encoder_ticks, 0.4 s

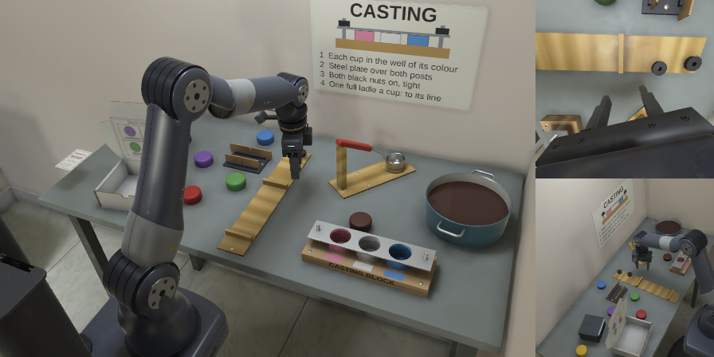R joints 14 35 75 0 69 -121, 537 -118 81, 1 0 -100, 95 30 1, 52. Torso joints 402. Base. Camera -336 -528 824, 68 39 -62, 42 -90 -10
2207,2450,2906,2049,2832,669,52,402,0,0,2048

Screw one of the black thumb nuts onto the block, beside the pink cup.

2147,2554,2758,2051,2873,696,52,402,0,0,2048
